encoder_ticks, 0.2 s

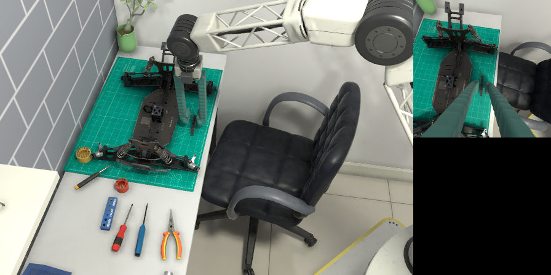R joints -30 31 84 -13 62 -100, 889 386 815, 14 -14 -98, -70 -71 0, 26. Torso joints 191. Camera 10 990 1958, 52 -39 -76, -59 -80 1
1708,2401,3008,1904,2754,915,26,191

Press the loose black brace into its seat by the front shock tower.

1700,2399,3014,1870,2747,940,26,191
